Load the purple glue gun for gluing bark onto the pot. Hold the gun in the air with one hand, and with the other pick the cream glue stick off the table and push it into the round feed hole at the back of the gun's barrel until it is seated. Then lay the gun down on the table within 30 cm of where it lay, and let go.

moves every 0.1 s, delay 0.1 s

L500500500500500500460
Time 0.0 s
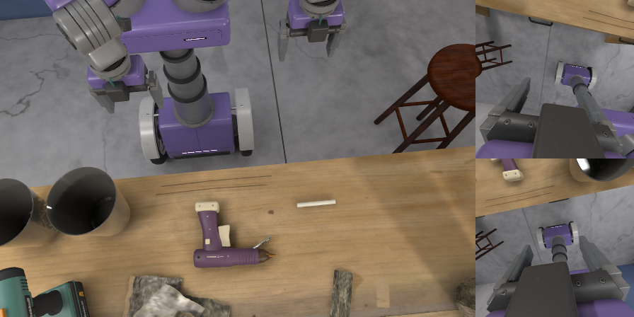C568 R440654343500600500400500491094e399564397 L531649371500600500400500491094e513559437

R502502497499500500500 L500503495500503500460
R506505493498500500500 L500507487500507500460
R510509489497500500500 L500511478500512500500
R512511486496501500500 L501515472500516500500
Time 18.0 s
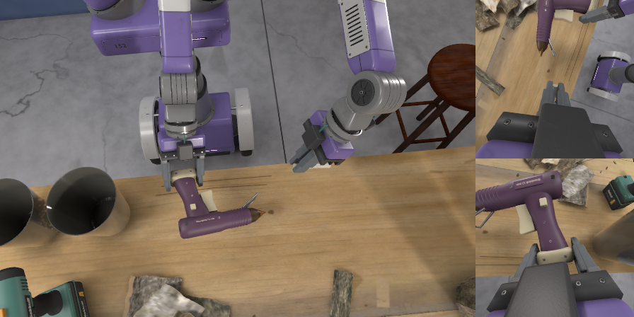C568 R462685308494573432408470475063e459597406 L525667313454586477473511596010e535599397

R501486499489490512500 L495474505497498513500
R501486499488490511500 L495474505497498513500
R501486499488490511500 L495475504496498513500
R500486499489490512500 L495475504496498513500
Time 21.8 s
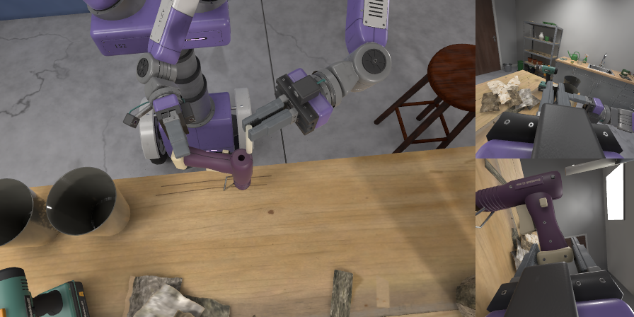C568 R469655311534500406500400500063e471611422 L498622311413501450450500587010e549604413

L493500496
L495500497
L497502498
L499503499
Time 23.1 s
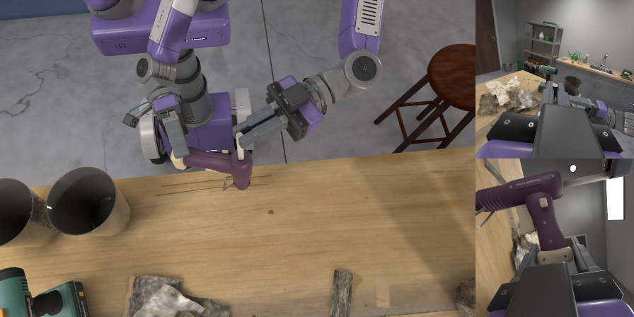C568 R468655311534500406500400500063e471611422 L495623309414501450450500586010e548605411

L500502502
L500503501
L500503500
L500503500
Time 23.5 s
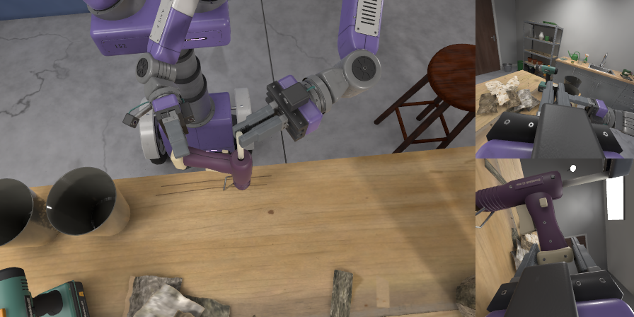C568 R468655311534500406500400500063e471611422 L495624309414501450450500586010e549605412

L500503500
L500503500
L500503500
L500503500
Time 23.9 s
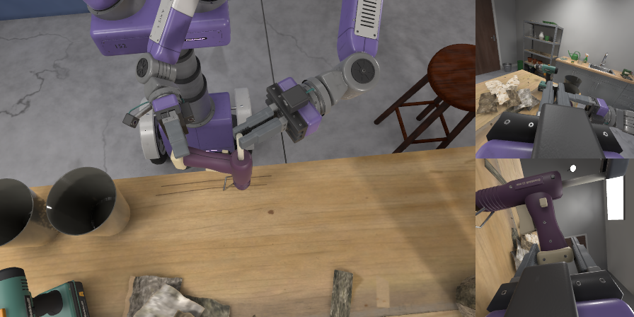C568 R468655311534500406500400500063e471611422 L495625309414501450450500586010e549606411

hold
L500501501
hold
hold
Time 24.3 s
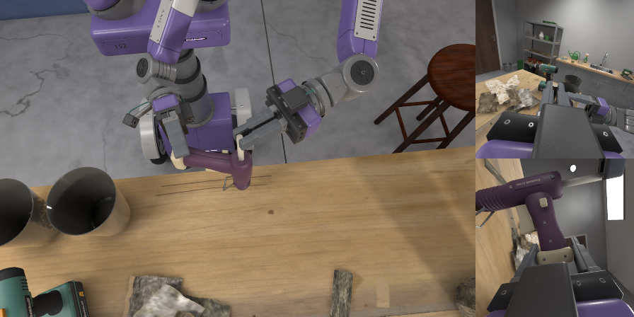C568 R468655311534500406500400500063e471611422 L495626309414501450450500586010e549607411

hold
L500504500
L500508500
L500512500
L500513500
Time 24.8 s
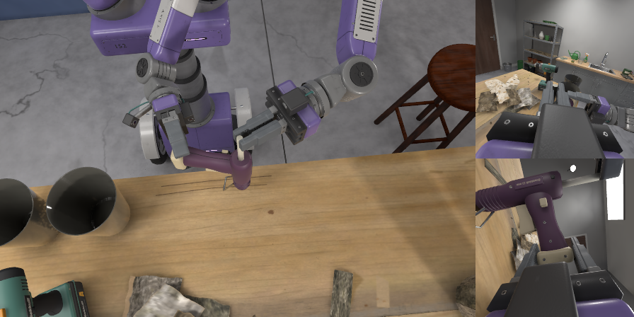C568 R468655311534500406500400500063e471611422 L495628309414501450450500586010e550608411

L500512500
L500511500
L501510500500500501500
L501509500
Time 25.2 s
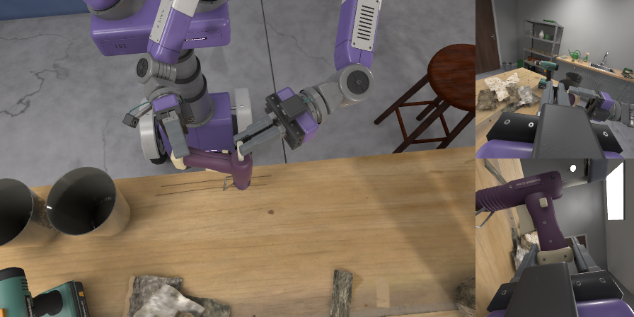C568 R468655311534500406500400500063e471611422 L495633309414500450450500586010e550612410

L501509501
L500509501501500500500
L500508500
L500507500
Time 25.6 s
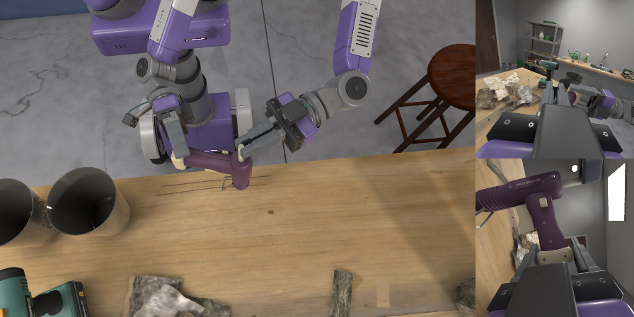C568 R468655311534501406502400500063e471611422 L495636309414499450450499586010e551614410

L500507500500500500500
L500507501
hold
hold
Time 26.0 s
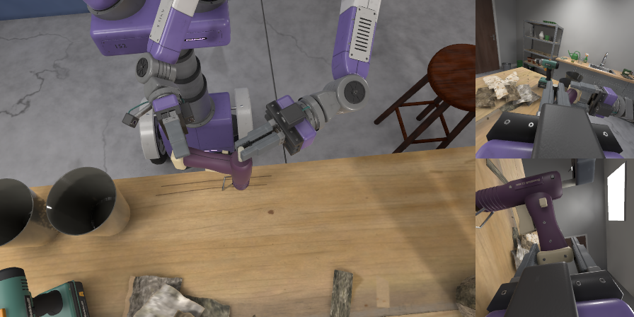C568 R468655311534501406502400500063e471611422 L495638309414498450450499586010e551615410

L500502500
hold
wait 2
L499499501
L499496501500500498522
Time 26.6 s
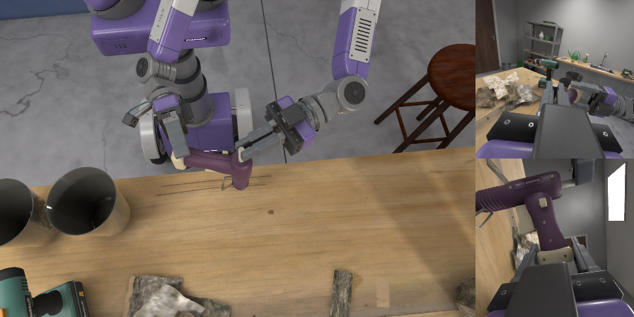C568 R468655311534501406502400500063e471611422 L495639309414498450450499586010e551616410

hold
hold
hold
L499499500500500499500
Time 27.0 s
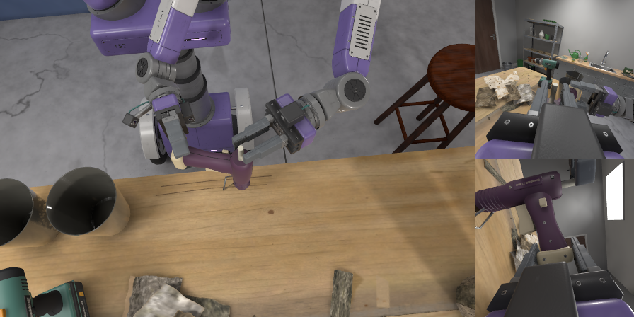C568 R468655311534500406500400500063e471611422 L495638309414500450450500586032e551614410

hold
hold
hold
L502500501
L507499504
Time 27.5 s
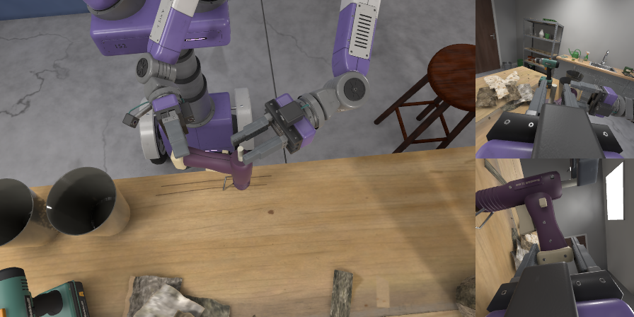C568 R468655311534500406500400500063e471611422 L495638309414501450450500586032e551614410

L513497507
L521495511
R501500500500500499500 L527494515
R501502498502502497500 L531491518
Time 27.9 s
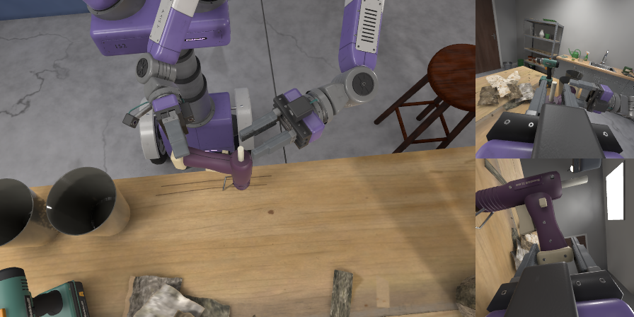C568 R468655311534500406500400500063e471611422 L502636313414501450450500586032e553612415

R501504495504504494500 L532489518
R501507493507507491500 L531488517
R501509491509508489500 L528487516
R501511491510509488500 L523489513
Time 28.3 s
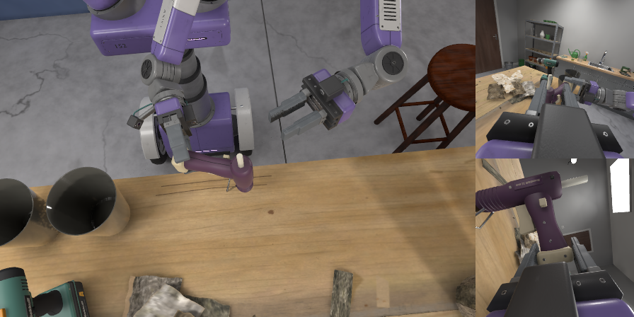C568 R469658308527505404491401492063e470608421 L515631321414501450450500586032e554608422

R501512491510510487500 L517492509
R502513491510510487500 L509496505
R502513491510509487500
R501513492510509487500
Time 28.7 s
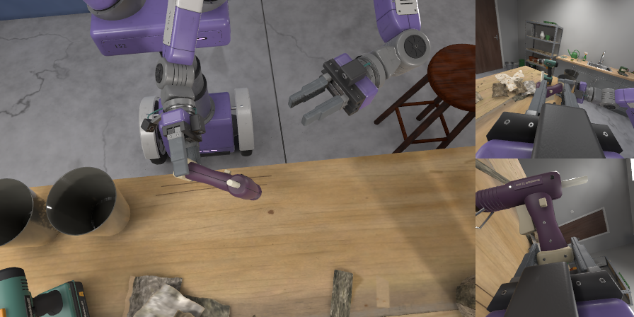C568 R470663304514516402472406480063e468605418 L521629324414501450450500586032e554607424

R501514493510510487500
R502514494510510487500
R502514494510509488500
R501514494510509488500
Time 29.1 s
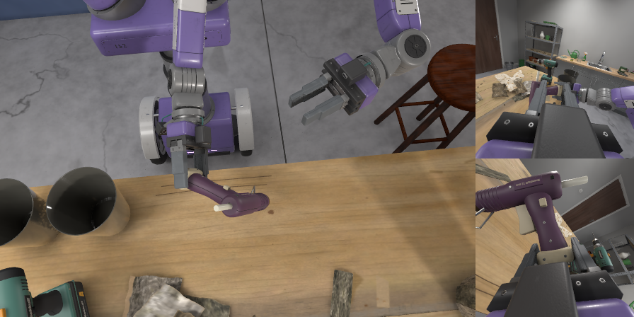C568 R470670301504530405452417472063e467605415 L521629324414501450450500586032e554607424

R501514495510510487500
R501515496509510487500
R501516497509510488500
R501515497510510488500
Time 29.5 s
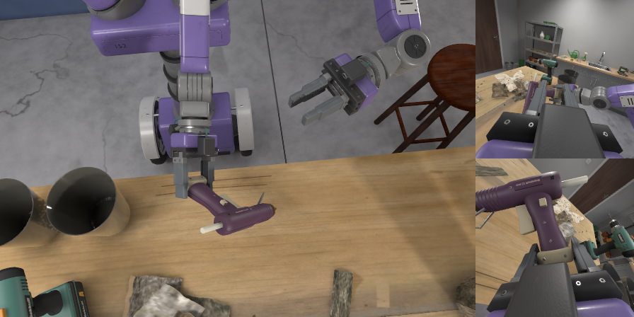C568 R470677299497545411434432468063e468610414 L521629324414501450450500586032e554607424

R503515498510509487500
R502515498509509487500
R501516498509510488500
R502516499509510488500
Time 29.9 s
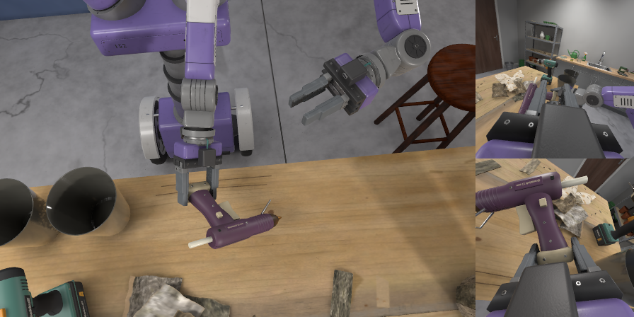C568 R471683298494558418421447469063e470618414 L521629324414501450450500586032e554607424

R502516499509510487500
R502516499509510487500
R501516500510509487500
R502515500510509488500
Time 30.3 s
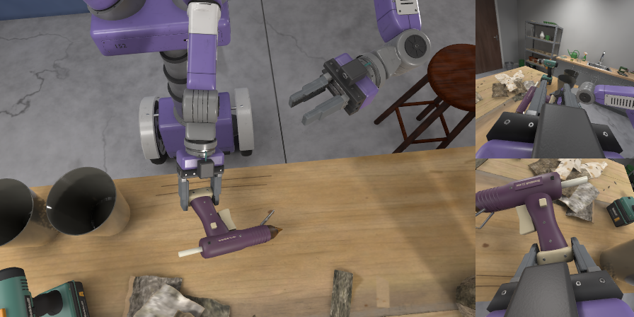C568 R471691297493572431408469477063e469623407 L521629324414501450450500586032e554607424

R502515500509510488500
R502516500509510488500
R502515501509509487500
R502513500508509488500
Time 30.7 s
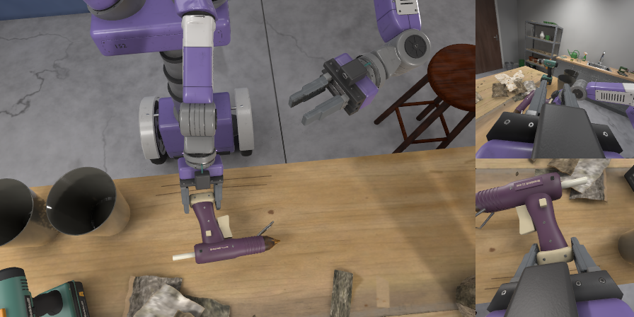C568 R472698297497583444401488487063e465624399 L521629324414501450450500586032e554607424

R502512500507508490500
R502515500504504494500e496510491
R501517500e500514496
R500518501e499513497 Le500499500
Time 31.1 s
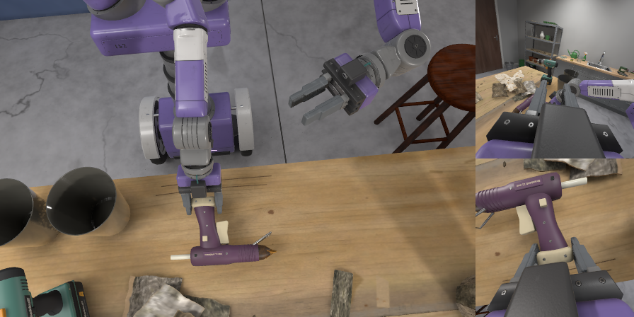C568 R473704297502588452400500496063e463625395 L521629324414501450450500586032e554607424

R500515500e499509497 Le500500500
R500513500e499509497 Le500500500
R500510500e499507498 Le500500499
R500506500e499505498 Le500500499
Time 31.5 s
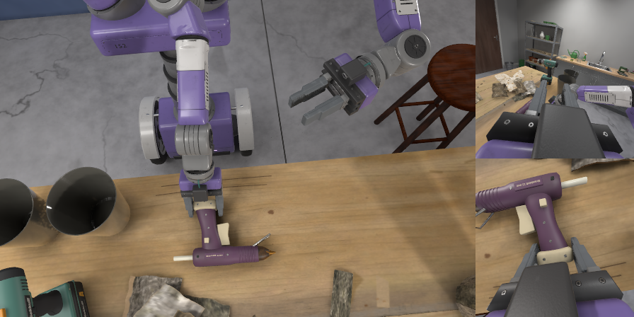C568 R473712297502588452400500496063e462631394 L521629324414501450450500586032e554607424

R501504500e500502500
R501501500e500500499
R500501501500500500500
hold
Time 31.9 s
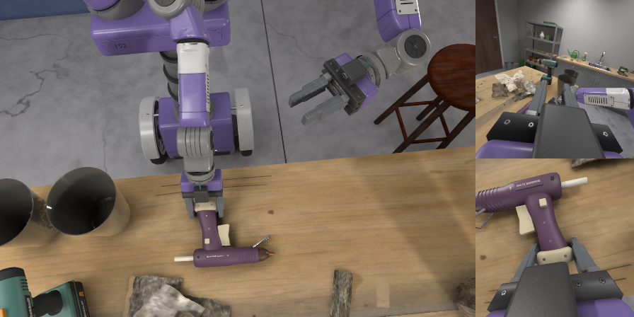C568 R473713297502587451400500496063e462632394 L521629324414501450450500586032e554607424

R500500500
hold
R500501500501500500531
hold
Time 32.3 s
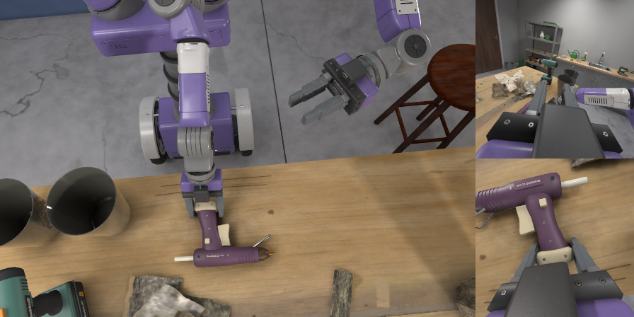C568 R473713297502587451400500496063e462632394 L521629324414501450450500586032e554607424

hold
hold
hold
hold
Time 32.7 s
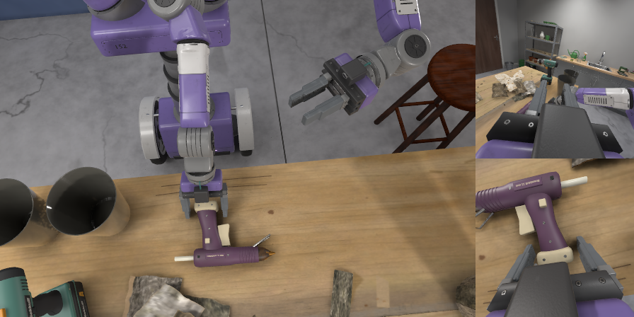C568 R472714297502588452400500496094e462632394 L521629324414501450450500586032e554607424

hold
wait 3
R500499501
R500493504
R500486507
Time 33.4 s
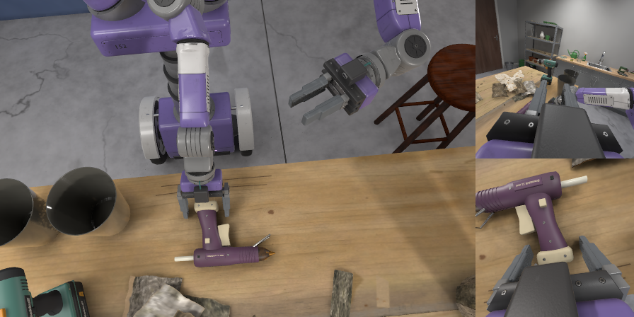C568 R473712298502588452400500496094e463631394 L521629324414501450450500586032e554607424

R500477511
R499470514
R498466516
R497465515e506474519
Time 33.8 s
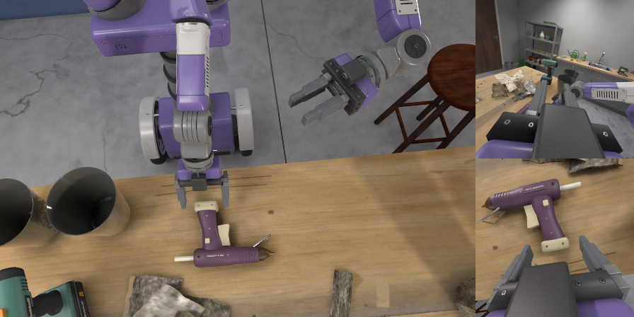C568 R472702303502588452400500496094e465623399 L521629324414501450450500586032e554607424

R497465513e505478518
R497466512
R497472510
R498478507
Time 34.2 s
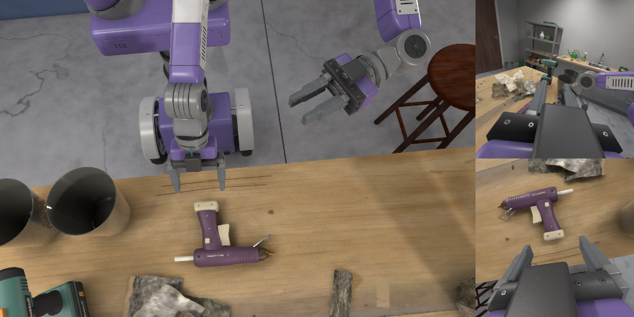C568 R471688308502588452400500496094e466612407 L521629324414501450450500586032e554607424

R499488503
hold
hold
hold
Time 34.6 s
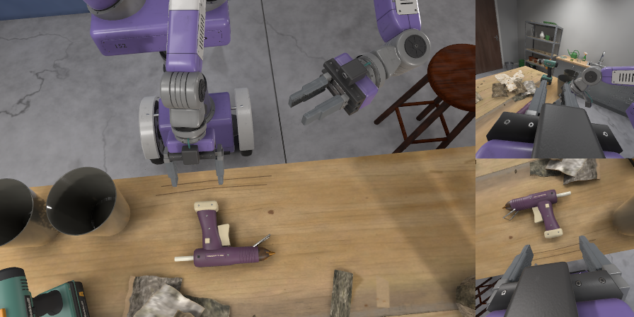C568 R471683310502588452400500496094e466608409 L521629324414501450450500586032e554607424

hold
hold
hold
hold
